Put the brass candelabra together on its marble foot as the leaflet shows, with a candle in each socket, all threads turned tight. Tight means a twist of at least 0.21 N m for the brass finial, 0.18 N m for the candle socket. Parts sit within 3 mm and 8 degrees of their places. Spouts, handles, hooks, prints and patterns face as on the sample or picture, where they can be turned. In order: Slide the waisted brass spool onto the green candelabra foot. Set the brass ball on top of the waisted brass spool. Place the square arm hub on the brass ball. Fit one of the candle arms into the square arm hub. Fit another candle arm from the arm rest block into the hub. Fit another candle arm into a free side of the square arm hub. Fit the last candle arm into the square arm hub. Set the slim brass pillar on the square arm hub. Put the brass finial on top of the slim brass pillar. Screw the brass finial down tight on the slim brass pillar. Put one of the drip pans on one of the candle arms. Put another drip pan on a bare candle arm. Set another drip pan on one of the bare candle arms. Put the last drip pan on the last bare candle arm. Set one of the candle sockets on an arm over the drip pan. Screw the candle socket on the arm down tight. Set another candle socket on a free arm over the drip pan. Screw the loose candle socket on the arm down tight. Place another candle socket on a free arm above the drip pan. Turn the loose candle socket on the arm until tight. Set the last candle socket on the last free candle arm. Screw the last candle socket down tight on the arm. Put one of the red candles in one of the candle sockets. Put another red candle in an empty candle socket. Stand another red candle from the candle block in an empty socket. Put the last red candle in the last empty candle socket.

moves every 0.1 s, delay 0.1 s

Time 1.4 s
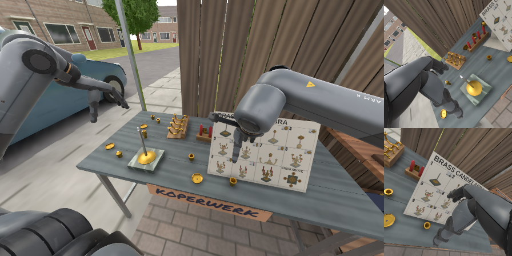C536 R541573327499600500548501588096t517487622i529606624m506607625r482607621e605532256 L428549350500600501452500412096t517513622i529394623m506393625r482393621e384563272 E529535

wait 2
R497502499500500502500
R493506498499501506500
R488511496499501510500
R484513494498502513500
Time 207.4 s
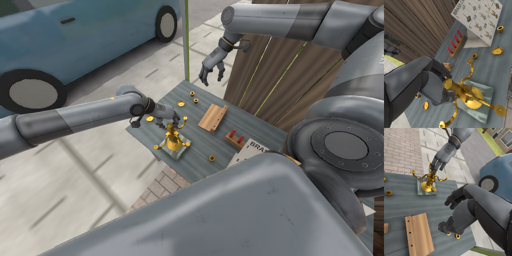C559 R526596374514599498403513477046t517515624i526578625m506578625r487540567e593524316 L474622330499600500405499468035t516479624i526427625m506428625r487458562e389550264 E477559

L502500499501455500500r500501503
L501499500501450500500t501500500
L502498501502449500500r500500502
L502499501502453501500
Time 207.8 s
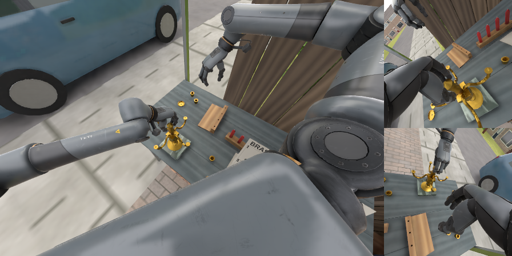C559 R526596374514599498403513477046t517515624i526578625m506578625r487540567e594524316 L474622329500600499445499416034t516479624i526428625m506428625r487460565e389566256 E477559

L502500500501465501500r500500501
L501500500501482500500
L500500500
hold
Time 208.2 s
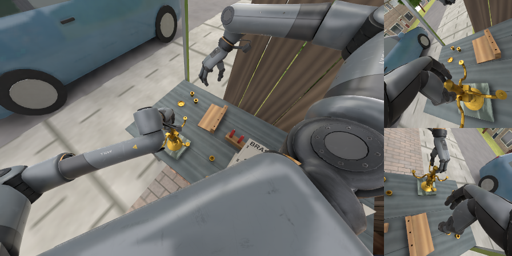C559 R525596374514599498403513477046t517515624i526578625m506578625r487540567e593524316 L474622329500600500493500400034t517479624i526428625m506428625r487460566e395577256 E477559

hold
Lt500495500i499507500m500505500
hold
Lt500495500i499507499m500506500
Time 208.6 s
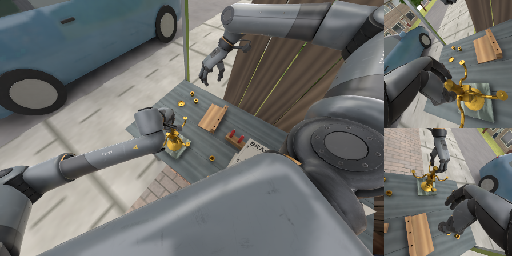C559 R526596374514599498403513477046t517515624i526578625m506578625r487540567e593524316 L474622329500600501493501400032t517478624i526429625m506429625r487460566e395577256 E477559

Lt500496500i500501499m500501500
Lt500499500i500504499m500501499
Lt500495499i499506499m500503499r500500499
Lt501492498i499509498m500505498r500500497
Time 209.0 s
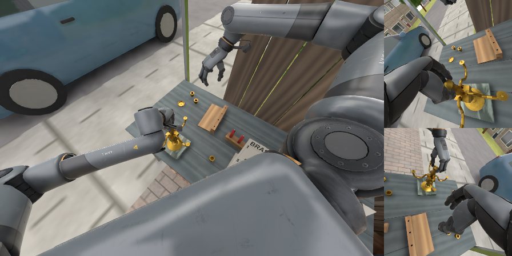C559 R526596374514599498403513477046t517515624i526578625m506578625r487540567e593524316 L474622329500600501493501400026t517474624i525432625m506432625r487460566e395577256 E477559

Lt501491498i499509498m500506498
L499500499500507500500r500500497
L499500499500520500500r500500497
L499500499499533500500
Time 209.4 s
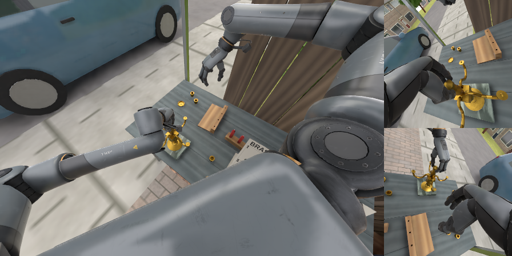C559 R526596374514599498403513477046t517515624i526578625m506578625r487540567e593524316 L474622329500600501489501401023t517473624i525433625m506433624r487460563e394577256 E477559

L499500498499543500500r500500497
L499500499500547500500
L498501499500547499500r500499497
L498501499500545499500
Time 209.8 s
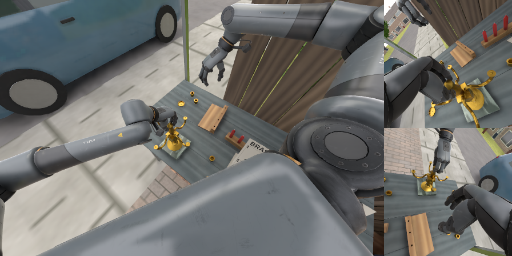C559 R526596374514599498403513477046t517515624i526578625m506578625r487540567e593524316 L474622329499600500437500423023t517473624i525433625m506433624r487460560e388565256 E477559

L498501500500543500500
L498501500499543500500t500491498r500499498
L498500500499546500500
L498500500499549500500
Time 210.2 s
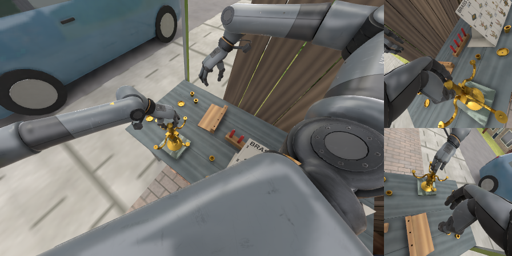C559 R525596374514599498403513477046t517515624i526578625m506578625r487540567e593524316 L474622330499600501403500476023t517473624i525433625m506433624r487458558e390554264 E477559

L499500500499551500500
L499500501500550500500
L499500501500544500500e533500526
L499500500499536500500
